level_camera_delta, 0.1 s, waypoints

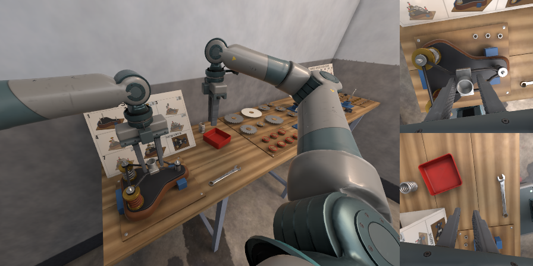R 54 303 528, 0 100 0, 25 0 -97, 26. L -158 362 334, 0 100 0, 86 0 51, 44. Base. Head -38 35. Camera 488, 0 57 82, 100 0 0

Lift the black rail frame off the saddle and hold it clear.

R499499499500500500500 L498501499 B500501500 E503500
